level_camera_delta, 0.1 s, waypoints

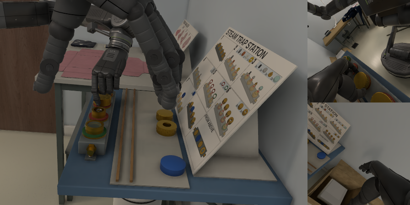R -37 104 261, 0 100 0, 99 0 12, 96, tips 15 -12 123, 21 106 124, 4 106 125, -13 107 122, -28 104 102. L -107 325 723, 1 100 0, 32 -1 95, 27, tips 14 -18 124, 14 -75 125, 7 -45 63, -10 -42 56, -22 -42 51. Base. Camera 386, 5 41 91, 99 -11 0

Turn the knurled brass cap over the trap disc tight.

R500500501500500500500 L497500500500494501502t500501500i500498500m500501500r500501501l501501501 B500500500
